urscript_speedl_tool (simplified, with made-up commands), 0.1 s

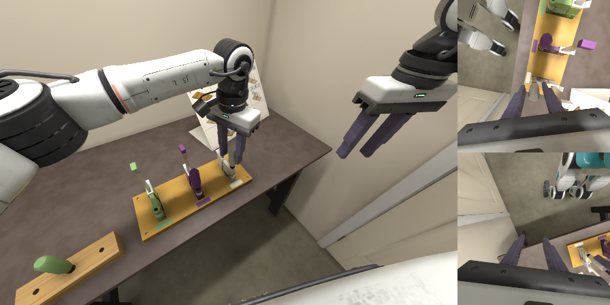R 301 268 264, 0 100 0, -100 0 -8, 50. L 8 350 327, 0 100 0, -80 0 60, 44. Base. Camera 1336, 0 72 70, 100 0 0

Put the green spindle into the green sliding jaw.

right: speedl(in_tool([0.000, 0.000, 0.000, 0.00, 0.00, 0.00]), a=5)
right: rq_move(156)
left: speedl(in_tool([0.166, 0.014, -0.090, -0.01, -0.01, -1.15]), a=5)
left: rq_move(145)
set_base([0.000, 0.000, 0.00])
